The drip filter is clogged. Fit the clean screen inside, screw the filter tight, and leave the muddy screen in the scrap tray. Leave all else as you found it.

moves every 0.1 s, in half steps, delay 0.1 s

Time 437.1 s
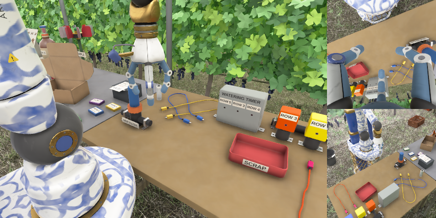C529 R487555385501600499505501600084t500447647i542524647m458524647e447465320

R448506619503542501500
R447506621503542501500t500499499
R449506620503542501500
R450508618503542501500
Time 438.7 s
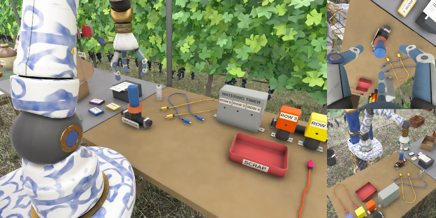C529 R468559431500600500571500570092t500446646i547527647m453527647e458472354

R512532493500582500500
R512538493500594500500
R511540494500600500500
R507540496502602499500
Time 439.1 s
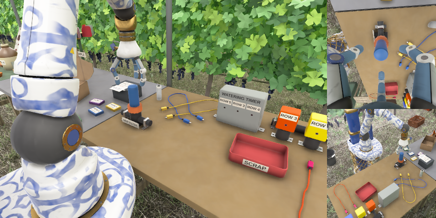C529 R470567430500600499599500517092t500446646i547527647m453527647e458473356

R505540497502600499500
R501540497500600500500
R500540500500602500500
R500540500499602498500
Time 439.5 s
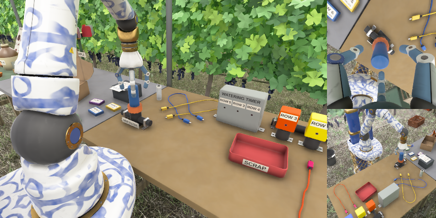C529 R471576429500600500583500444092t500446646i547527647m453527647e456474359

R502540499499600498500
R500538500502598499500
R499536498502592499500
R499526498500568500500
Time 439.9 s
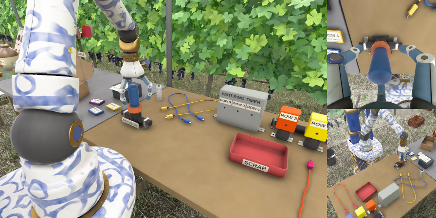C529 R471584429500600500525500403092t500446646i547527647m453527647e453476364

R500518500500544500500
R500508500500522500500
hold
hold
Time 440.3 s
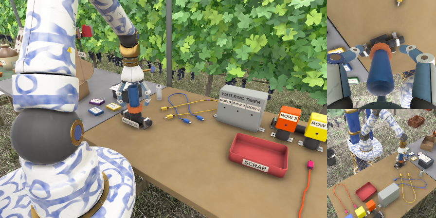C529 R471586429500600500505500400092t500446646i547527647m453527647e452477365

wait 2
R500502500t500506501i496497500m504498500
R497506499t500512501i491495500m509495500
R496510500t500511500i490494499m510494499
R496510500t500508499i490494499m510494499
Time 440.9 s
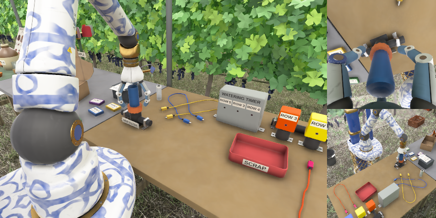C529 R470588429500600500505500400072t500457647i538522647m462522647e452478366

R497510499t500502500i499499500m501499500
R499510498t500505499i495497499m505497499
R500510500t500500501i501501500m499500500
R500510500t500499500
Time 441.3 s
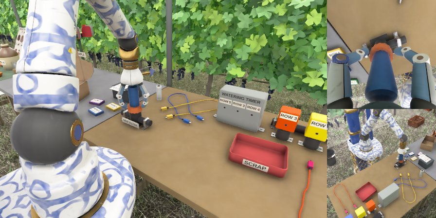C529 R470590429500600500505500400064t500460646i535520646m465520646e452478367

R500510500
R500510500t500499500
R500506500
R500502500
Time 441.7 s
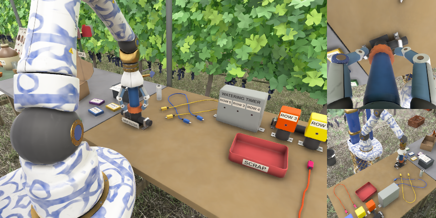C529 R470592429500600500505500400068t500458647i536521646m464521646e452479368

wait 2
R500502500t500498500i502501501m498502501
R500506500
R500510500t500498500i502501500m498501500
R500500500
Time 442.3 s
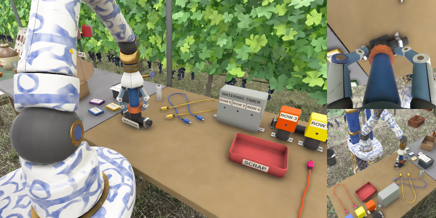C529 R470592429500600500505500400072t500456647i538522647m462522647e452479368

hold
hold
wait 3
Rt500501500m501500500
R500500500500498500500t500506500i495497500m505497500
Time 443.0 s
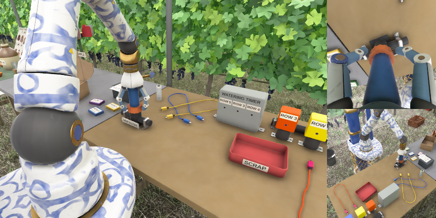C529 R470592429500600500505500400072t500456647i539522647m462522647e452479368

R502498499502496499500t500512500i490494500m510494500
R502498499502494499500t500512500i490494500m510494500
R500498500500494500500t500513500i490494500m511494500
R500500500498486501500t500506498i495497498m506497498
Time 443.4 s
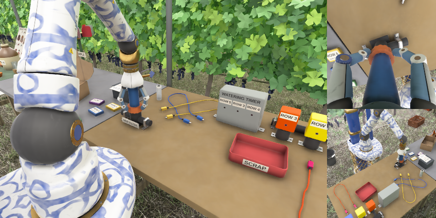C529 R470592429500600500509500400057t500464648i532518647m467519647e452479368

R499500498500474500500t500516494i482489493m519489492
R499500498500452500500t500526489i470482485m531481484
R500500500500428500500t500529487i466481482m534480481
R500498500500408500500m533480483
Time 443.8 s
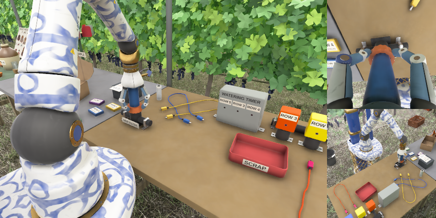C529 R470592429500600500542500409055t500465647i530517646m469519646e454479367

R501498497500396500500t500528488
R501498497500390500500i468481483m533479482
R502498499500390500500
R502498499500388500500
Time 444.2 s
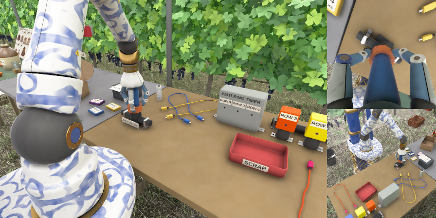C529 R470592429500600500597500477055t500466646i530518646m469518646e459479366

R502498499500388500500
R502498499500390500500
R502498499498388501500
R502498499498388501500
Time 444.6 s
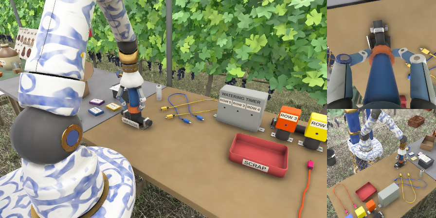C529 R470592429500600500588500548055t500465646i530517646m469518646e464479365

R503498501500390500500e533504494
R503498501500390500500
R503498501500390500500
R503496501500388500500
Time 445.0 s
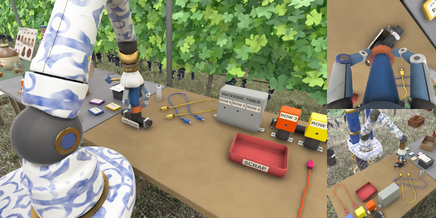C529 R470592429501600500525500597055t500465646i530517646m469518646e470480364

R501496502500388500500
R501498502498390501500
R501498502500390500500i467482483m532478482
R501496502500390500500
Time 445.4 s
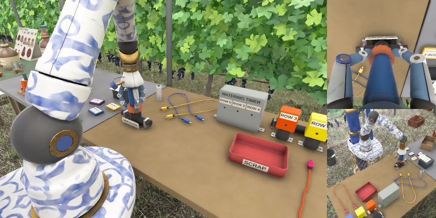C529 R470592429500600500445500584055t500465646i530517646m469518646e476482363

R501496502500388500500
R501496502500388500500e541516496
R501496502500388500500
R501496502500390500500
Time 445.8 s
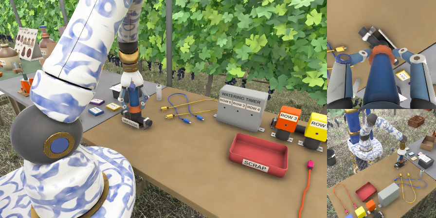C529 R470592429500600500401500516055t500465646i530518646m469518646e484485362

R499496503500388500500
R499496503500388500500
R499496503500390500500
R499496503500388500500
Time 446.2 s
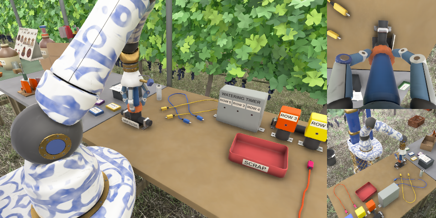C529 R470592429500600500428500430055t500466646i530518646m468518646e492489362

R499496503500388500500
R498496501500388500500e539532497
R498496501500396500500
R498496501500434500500
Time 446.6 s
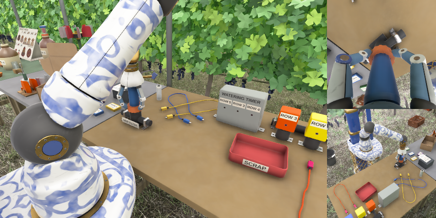C529 R470592429500600500497500400055t500466646i530518646m468518646e500495362

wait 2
R500496500500500500500
hold
Ri469480483
Rt500521493i476484489m526483489
R498498501500502500500t500507498i491494498m509494498
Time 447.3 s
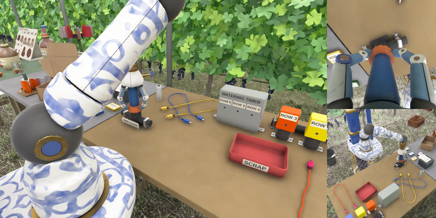C529 R470592429500600500502500400055t500466646i530518646m468518646e500496362

R498500501500504500500t500499500i500501500m499500500
R500502500500508500500t500499500i501501500m499500500
R500502500500516500500t500498500m498500500
R500502500500546500500t500498500i501501500m498500500
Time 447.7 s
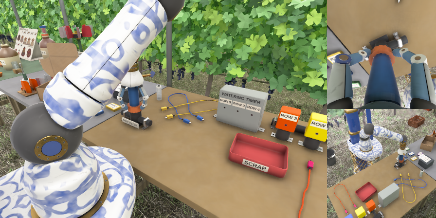C529 R470592429500600500495500400060t500463647i532519647m466520647e500496362

R500500500502576499500t500494500i504502500m496502500
R499500498502596499500i505503500m496502500
R499500498500608500500i504502500m498501500
R500500500500612500500i502500500
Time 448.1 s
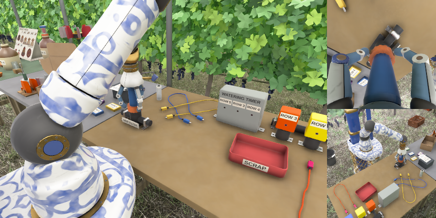C529 R470592429500600500435500424069t500458646i536522647m463521647e493490362

R500498500500612500500
R500498500500612500500e469480501
R500500500500612500500
R500500500500612500500
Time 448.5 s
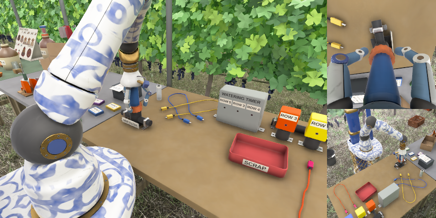C529 R470592429500600500400500498069t500458646i537521647m463521647e486486363

R500498500500612500500
R500498500500612500500
R500500500500610500500
R499500498500610500500
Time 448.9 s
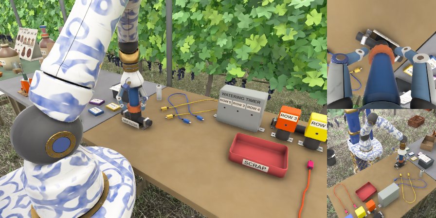C529 R470592429500600500431500573069t500458646i537521647m463521647e478482363

R499500498500612500500
R500500500500612500500
R502500499500612500500
R502498499502612499500
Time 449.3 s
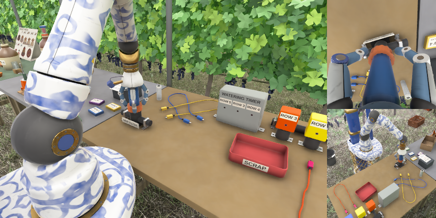C529 R470592429500600500519500598069t500458646i537521647m463521647e471480364

R500498500500612500500e477496503
R500500500500612500500
R500500500500612500500
R497498499500612500500
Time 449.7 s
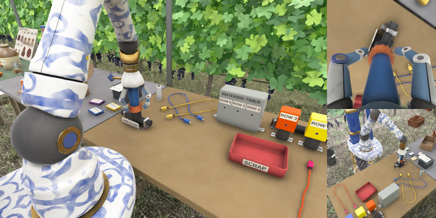C529 R470592429500600500586500551069t500458646i537521647m463521647e465479365

R500500500500610500500
R500500500499610498500
R500500500499612498500
R500500500500612500500
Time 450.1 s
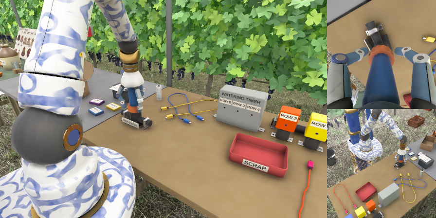C529 R470592429500600500596500471069t500458646i537521647m463521647e459479366

R500500500502612499500
R500500500502612499500
R499498498500612500500e481500503
R499500498500610500500
